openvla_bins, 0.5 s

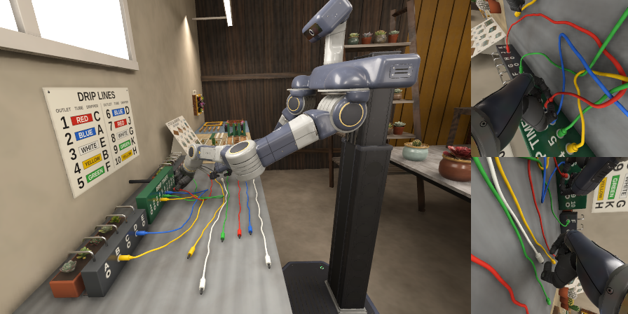R -71 98 1139, -12 53 84, -97 10 -20, 9, tips 18 30 106, 17 65 108, 7 43 74, -10 40 66, -21 39 59. L -262 149 979, -65 76 1, -2 -1 -100, 2, tips 19 -35 106, 21 -57 108, 6 -45 63, -10 -43 55, -22 -42 51. Base. Camera 458, -4 -95 -30

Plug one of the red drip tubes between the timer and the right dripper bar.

128 128 128 128 128 128 24 128 128 128 128 128 128 128 128 128 128 128 128 128 128 128 124 130 128 125 127 103 0 128 128 128 128 128 128 128 128 128 128 128 128 128 128 128 128 128 128
